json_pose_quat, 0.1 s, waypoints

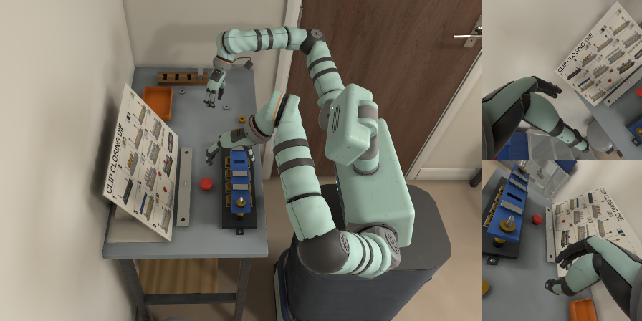R 504 -377 163, 0 0 -100, 58 81 0, 32, tips 13 17 105, 20 62 106, 6 62 105. L 465 52 391, 0 0 -100, -100 0 0, 81, tips 13 10 103, 18 -89 104, 3 -90 105. Base. Camera 504 681 1195, -6 -61 -79, -100 3 5
{"right": {"position": [0.504, -0.377, 0.163], "rotation": [0.001, -0.306, -0.952, 0.001], "gripper": 0.032, "thumb": [0.013, 0.017, 0.105], "index": [0.020, 0.062, 0.106], "middle": [0.006, 0.062, 0.105]}, "left": {"position": [0.465, 0.052, 0.391], "rotation": [0.000, 0.707, -0.707, -0.001], "gripper": 0.081, "thumb": [0.013, 0.010, 0.103], "index": [0.018, -0.089, 0.104], "middle": [0.003, -0.090, 0.105]}, "base": [0.000, 0.000, 0.000]}

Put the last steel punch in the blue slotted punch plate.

{"right": {"position": [0.524, -0.445, 0.147], "rotation": [0.001, -0.406, -0.914, 0.006]}}
